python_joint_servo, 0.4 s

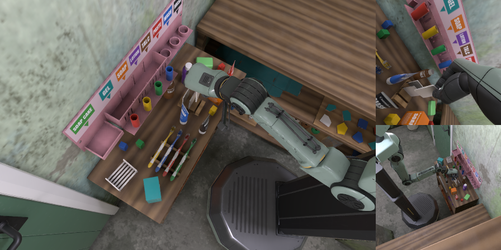R joints 30 -9 115 -15 -58 -17, 464 -285 914, -5 -46 -88, 94 -32 11, 0, tips 20 46 148, 23 64 150, 8 52 78, -13 50 70. Torso joints 745. Camera 504 155 1654, -3 -37 -93, -99 -11 7
arm.servo_j([0.519, -0.150, 2.009, -0.269, -1.018, -0.290])
arm.gripper.move(0.000)
arm.move_thumb(0.020, 0.046, 0.148)
arm.move_index(0.023, 0.064, 0.150)
arm.move_middle(0.008, 0.052, 0.078)
arm.move_ring(-0.013, 0.050, 0.070)
torso.move(0.745)

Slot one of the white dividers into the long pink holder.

arm.servo_j([0.629, -0.041, 2.118, 0.100, -1.210, -0.746])
arm.move_thumb(0.022, 0.055, 0.145)
arm.move_index(0.024, 0.054, 0.147)
arm.move_middle(0.008, 0.053, 0.076)
arm.move_ring(-0.014, 0.051, 0.067)
